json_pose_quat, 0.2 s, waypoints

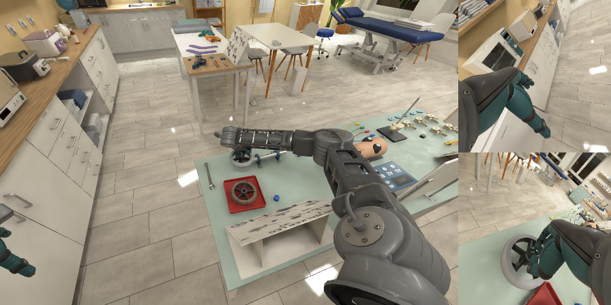R 451 -627 96, 0 0 -100, -25 -97 0, 7, tips 17 31 106, 18 60 108, 7 45 63, -10 43 56. L 600 60 391, 0 0 -100, -100 0 0, 96, tips 15 12 123, 21 -106 124, 4 -106 125, -13 -107 122. Head -60 47. Camera 200 -69 766, 35 -59 -73, -86 -51 0
{"right": {"position": [0.451, -0.627, 0.096], "rotation": [0.000, -0.992, 0.124, 0.002], "gripper": 0.007, "thumb": [0.017, 0.031, 0.106], "index": [0.018, 0.060, 0.108], "middle": [0.007, 0.045, 0.063], "ring": [-0.010, 0.043, 0.056]}, "left": {"position": [0.600, 0.060, 0.391], "rotation": [0.001, 0.707, -0.707, 0.000], "gripper": 0.096, "thumb": [0.015, 0.012, 0.123], "index": [0.021, -0.106, 0.124], "middle": [0.004, -0.106, 0.125], "ring": [-0.013, -0.107, 0.122]}, "head": [-1.039, 0.819]}

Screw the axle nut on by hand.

{"right": {"position": [0.452, -0.629, 0.096], "rotation": [0.003, -0.992, -0.128, 0.003], "gripper": 0.009, "thumb": [0.017, 0.030, 0.106], "index": [0.017, 0.064, 0.108], "middle": [0.007, 0.045, 0.066], "ring": [-0.010, 0.042, 0.059]}, "left": {"rotation": [0.000, 0.708, -0.706, 0.000]}, "head": [-1.036, 0.820]}
